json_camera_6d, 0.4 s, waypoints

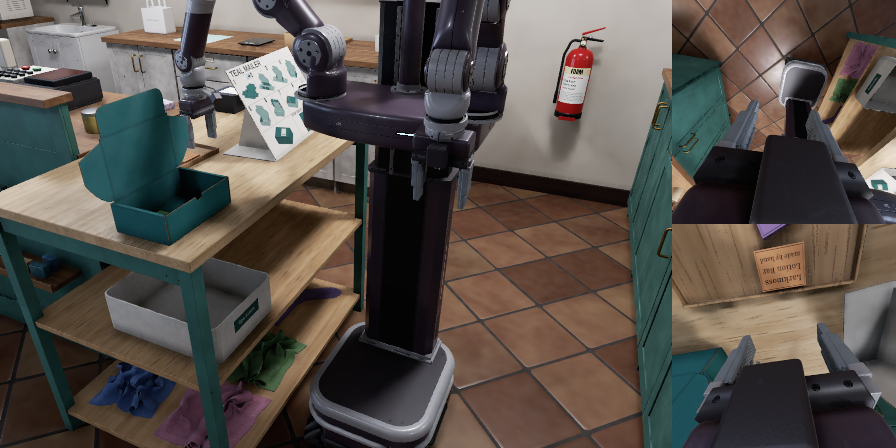R -393 -249 1498, 1 88 48, 43 -44 79, 90. L 186 -51 919, 5 82 57, -90 -21 39, 70. Base. Camera 602, 0 -87 -49
{"right": {"position": [-0.393, -0.249, 1.498], "rotation": [-0.905, -0.194, 0.378, 0.425, -0.436, 0.793], "gripper": 0.090}, "left": {"position": [0.186, -0.051, 0.919], "rotation": [-0.439, 0.527, -0.728, -0.897, -0.212, 0.388], "gripper": 0.070}, "base": [0.000, 0.000, 0.000]}

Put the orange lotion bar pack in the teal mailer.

{"right": {"position": [-0.457, -0.255, 1.545], "rotation": [-0.902, -0.214, 0.375, 0.432, -0.441, 0.787], "gripper": 0.090}, "left": {"position": [0.186, -0.051, 0.919], "rotation": [-0.439, 0.527, -0.727, -0.897, -0.211, 0.389], "gripper": 0.070}, "base": [0.000, 0.000, 0.000]}
